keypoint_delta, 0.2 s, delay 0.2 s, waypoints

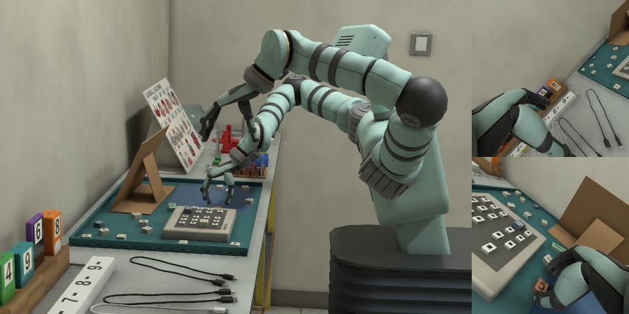R -31 576 2044, -2 98 -21, -100 0 8, 36, tips 13 15 104, 18 63 105, 3 64 105. L -2 300 1536, 0 100 0, 100 0 -9, 81, tips 13 10 103, 18 -89 104, 3 -90 105. Base. Camera 616, 1 22 98, 100 -3 0

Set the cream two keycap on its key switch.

R500462499514500500486500502t500493500i500507500m500507500 L500500500500500499500500499 B500501500
